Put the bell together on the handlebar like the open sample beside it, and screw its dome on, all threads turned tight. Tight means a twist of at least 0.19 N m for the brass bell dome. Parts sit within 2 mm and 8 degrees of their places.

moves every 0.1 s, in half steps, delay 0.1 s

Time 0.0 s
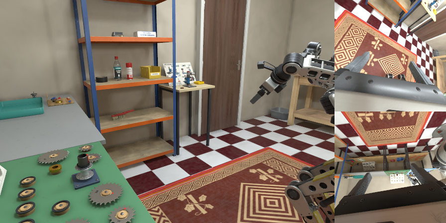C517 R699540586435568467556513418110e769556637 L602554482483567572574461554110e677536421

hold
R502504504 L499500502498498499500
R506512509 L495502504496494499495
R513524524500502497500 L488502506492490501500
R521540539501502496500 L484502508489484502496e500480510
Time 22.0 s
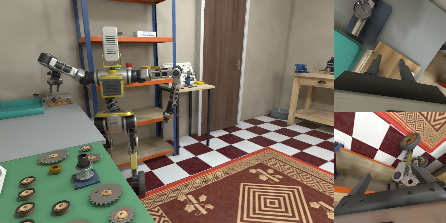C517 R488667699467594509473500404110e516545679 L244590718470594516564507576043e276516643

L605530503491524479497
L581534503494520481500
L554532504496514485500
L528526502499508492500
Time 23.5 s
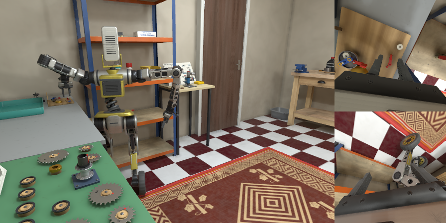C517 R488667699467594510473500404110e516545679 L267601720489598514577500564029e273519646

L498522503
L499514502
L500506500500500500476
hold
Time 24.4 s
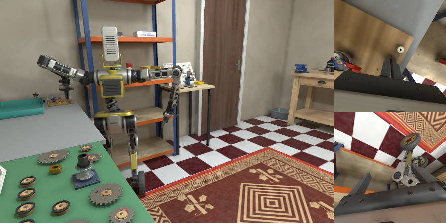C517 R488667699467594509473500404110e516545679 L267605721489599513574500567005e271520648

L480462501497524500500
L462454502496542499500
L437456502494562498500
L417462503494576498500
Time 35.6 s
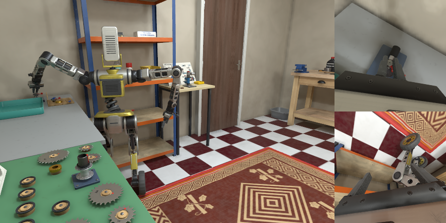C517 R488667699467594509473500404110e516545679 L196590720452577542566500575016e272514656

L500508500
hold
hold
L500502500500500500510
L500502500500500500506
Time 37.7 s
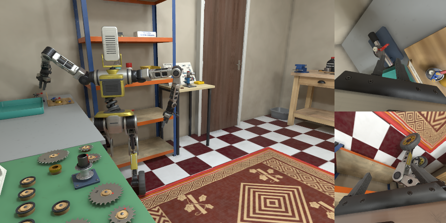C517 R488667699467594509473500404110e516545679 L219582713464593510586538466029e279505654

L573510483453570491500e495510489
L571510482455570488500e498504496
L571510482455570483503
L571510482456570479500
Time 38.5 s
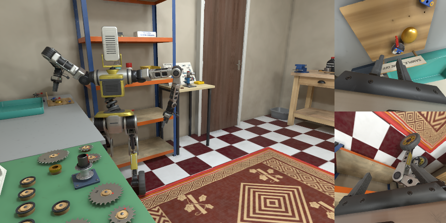C517 R488667699467594509473500404110e516545679 L251586706479595477504477403035e279506654

L571508482464570465500e486508520
L571508482465568463500e483512525
L569510482466566459503e477520526
L561512482469564454500e473528525
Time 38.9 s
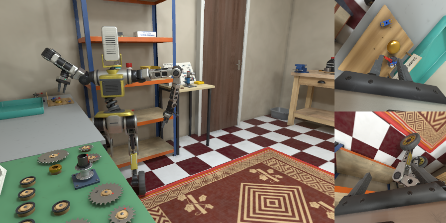C517 R488667699467594509473500404110e516545679 L267588702486591461448459425038e276508658

L556512483470564452500e470532525
L553518481473562452500e469538527
L547526479474558450503e469546527
L537530479478548455500
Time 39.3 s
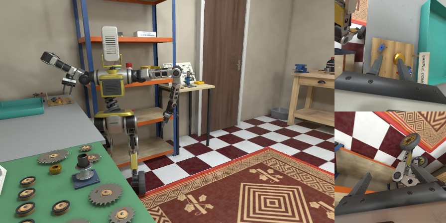C517 R488667699467594509473500404110e516545679 L279591698494584446409473469041e270515663

L527530480484536464500
L515526486490522476500
L504518491495512487500
L501510496
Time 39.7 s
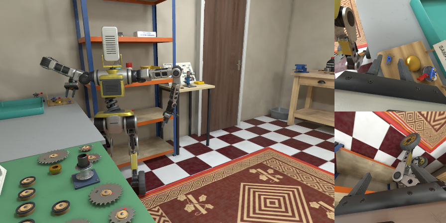C517 R488667699467594509473500404110e516545679 L285597694499577436400498499044e264524667

hold
L500502500
hold
hold
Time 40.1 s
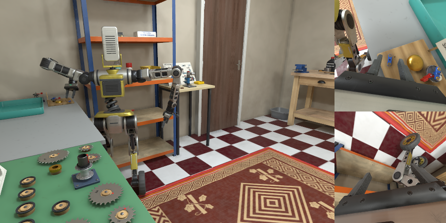C517 R488667699467594509473500404110e516545679 L286598693499577436400500501044e264525667

hold
L499512494500492500484
L498524486500486500500
L498526486
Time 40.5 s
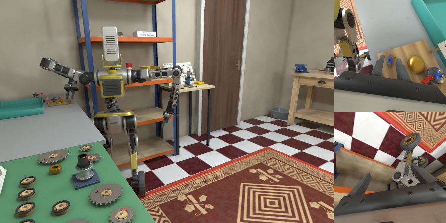C517 R488667699467594509473500404110e516545679 L285600692502576436400500497028e264525667

L500522490
L501514496
L500506497500500500472
L500502500
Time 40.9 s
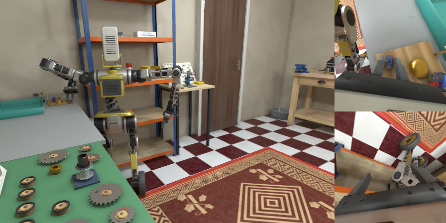C517 R488667699467594509473500404110e516545679 L285604690503576436400500495014e264526666

hold
hold
L500500500
L500490500502496504500
L497478500504490508500
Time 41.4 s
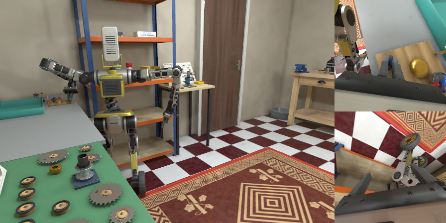C517 R488667699467594509473500404110e516545679 L285604690503577436400500495011e264526666

L490464503509480519500
L481456506513468531500
L470454511520452541500e544436465
L460460516525442547500e549438461
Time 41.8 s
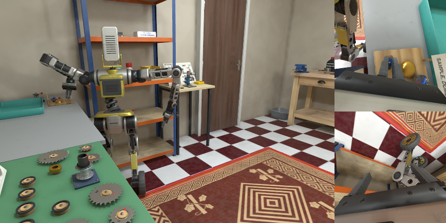C517 R488667699467594509473500404110e516545679 L282596691501582443405483475011e269517662

L451470517528436547500e546452462
L443478519529434542500e536470462
L435482520530434541500e520496458
L431486522532432537500e510508461
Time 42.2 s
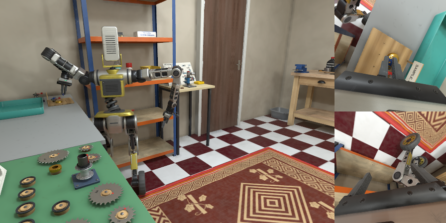C517 R488667699467594509473500404110e516545679 L271590695495592460438466429011e278507654

L428486523533430533500e502518462
L425486523534430529500e502514470
L425488523536430525500
L425486523537428524500
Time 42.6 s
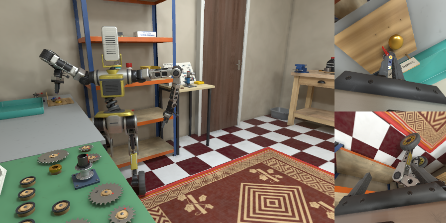C517 R488667699467594509473500404110e516545679 L255587700489597480492479403011e279510646

L427484524538426519500
L425484523538426515500
L425484523541428512500
L425484523543428508500
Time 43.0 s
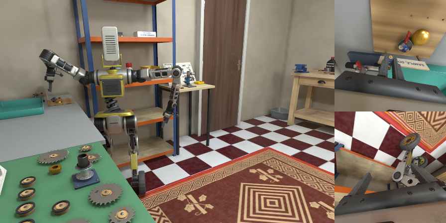C517 R488667699467594509473500404110e516545679 L238583705481598500547509412011e280510643

L425484523544428504500
L427484524544428499500
L427484524546430493500
L428484523547432492500
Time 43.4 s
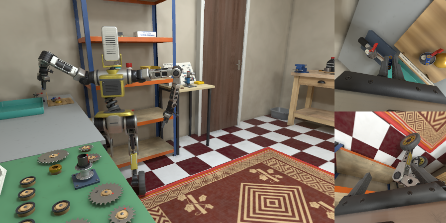C517 R488667699467594509473500404110e516545679 L222580710475595520584532457011e279512643

L433486522548432487500
L439492521548434485500
L443500519550436481500
L450508516548440480500
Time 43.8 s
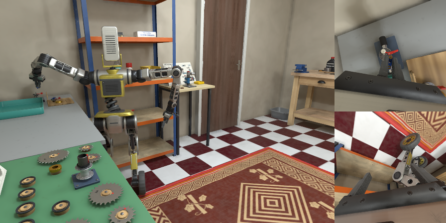C517 R488667699467594509473500404110e516545679 L207578715469587539595527515011e275517643

L461516514541450480500
L471522509534462483500
L484522506522476489500
L493516503512486494500
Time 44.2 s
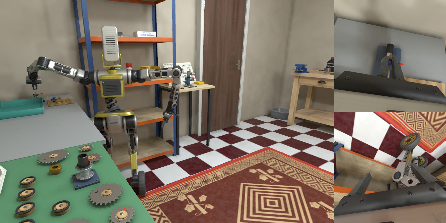C517 R488667699467594509473500404110e516545679 L199582717465578552585503552011e272523643

L500512500
L500508500
hold
L500502500
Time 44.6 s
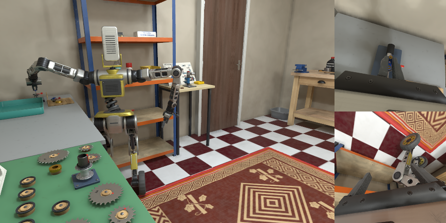C517 R488667699467594510473500404110e516545679 L199584718464577553583500555011e272524642

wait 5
L500502500
L502506501
L502508501
L500508500
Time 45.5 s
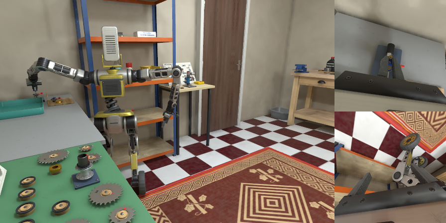C517 R488667699467594509473500404110e516545679 L199585718464577553583500555011e272524643

L500508500
L500508500
L500508500
L500508500
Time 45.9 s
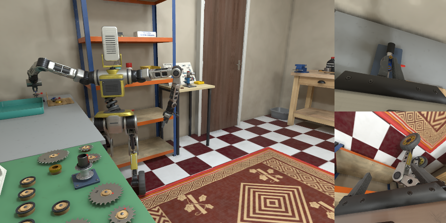C517 R488667699467594509473500404110e516545679 L199586718464577553583500555011e271524643

L500508500
L500506500
hold
L500502500
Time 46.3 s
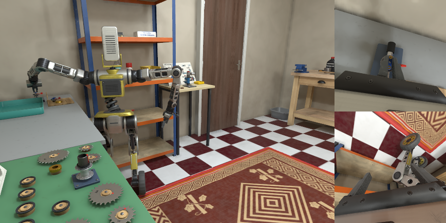C517 R488667699467594509473500404110e516545679 L199588718464577553583500555011e271525643

hold
hold
L500504500
L500508500
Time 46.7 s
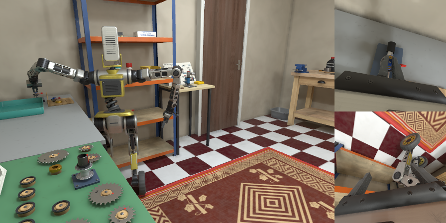C517 R488667699467594509473500404110e516545679 L199588718464577553583500555011e271525643

L500510500
L500510500
L500508500
L500504500500500500510
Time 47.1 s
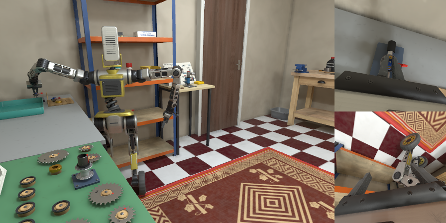C517 R488667699467594509473500404110e516545679 L199590717464577553583500555011e271526643

L500506500500500500508
hold
hold
L500498500
L500488500
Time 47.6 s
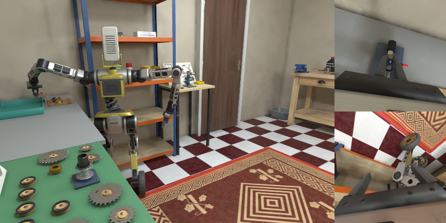C517 R488667699467594509473500404110e516545679 L199591717464577554583500555019e270526643

L502474501500498497508
L504450498496496492500
L509430494492492487511
L528422485488488482500
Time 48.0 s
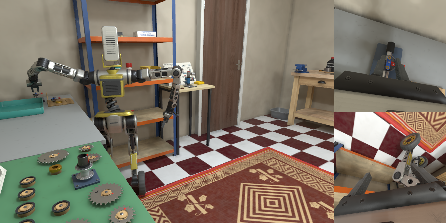C517 R488667699467594509473500404110e516545679 L200585717466578552583499556027e272523643

L551428477484484477511
L576452468483482476500
L598480461482482477509
L608506454482482477500e551466465
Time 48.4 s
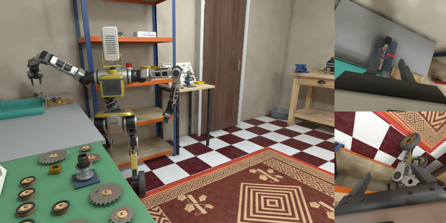C517 R488667699467594509473500404110e516545679 L210570713473588540575493566049e279511644

L612522452483484479508e539502444
L612532452484484481500e532522434
L614536453483484483510e526534435
L611542453483484483500e517544441
